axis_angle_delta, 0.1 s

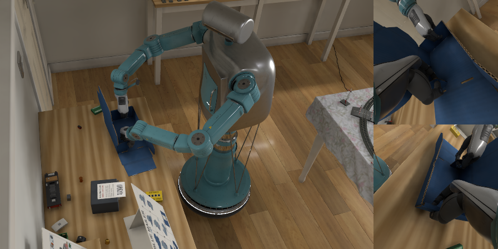R 538 -104 33, -7 -31 -95, 20 93 -32, 3, tips 8 30 123, 18 50 122, 6 45 63. L 568 101 34, 11 0 -99, -37 93 -4, 0, tips 18 -36 107, 19 -51 108, 6 -45 62. Base. Camera 744 1349 1453, -25 -66 -71, -96 29 7

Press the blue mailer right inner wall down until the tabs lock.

right position: 0.0 0.0 0.1; rotation: -0.87 -0.47 -0.15 0.6; gripper: 0.4; thumb: 0.1 -0.1 0.0; index: 0.0 0.3 0.0; middle: 0.0 0.0 0.0
left position: 0.0 -0.1 0.0; rotation: 0.00 0.00 1.00 3.5; gripper: 0.1; thumb: 0.0 0.1 0.0; index: 0.0 -0.3 0.0; middle: 0.0 0.0 0.1
base: 0.0 0.0 0.0
